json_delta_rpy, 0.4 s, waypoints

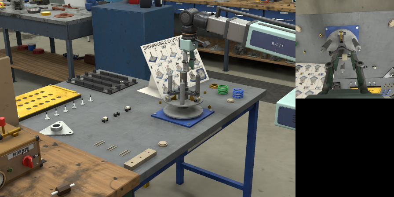R 642 16 248, 0 0 -100, 0 100 0, 34. Base. Camera -333 1516 795, 59 -72 -36, -78 -62 -2

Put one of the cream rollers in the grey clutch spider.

{"arm": {"position": {"x": -25.8, "y": -14.6, "z": -79.6}, "rotation": {"roll": -0.1, "pitch": 0.2, "yaw": 0.0}, "grip": 0.24}, "base": {"forward": 0.0, "left": 0.2, "turn_left": 0.0}}
